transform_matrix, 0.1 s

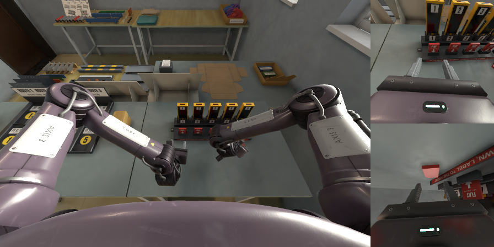R 459 -301 902, 44 -60 -67, 80 60 0, 58. L 429 36 970, 85 -12 -51, -14 -99 0, 55. Base. Head 0 54. Camera 129 -1 1551, 58 0 -81, 0 -100 0
right matrix: -0.399 0.803 0.442 0.459 0.533 0.596 -0.601 -0.301 -0.746 -0.004 -0.666 0.902; gripper: 0.058
left matrix: 0.503 -0.140 0.853 0.429 -0.070 -0.990 -0.122 0.036 0.861 0.001 -0.508 0.970; gripper: 0.055
base: 0.000 0.000 0.000
head: 0.000 0.943

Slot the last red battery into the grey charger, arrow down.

right matrix: -0.397 0.804 0.442 0.458 0.536 0.594 -0.600 -0.300 -0.745 -0.001 -0.667 0.902
left matrix: 0.502 -0.142 0.853 0.430 -0.071 -0.990 -0.123 0.036 0.862 0.001 -0.507 0.970
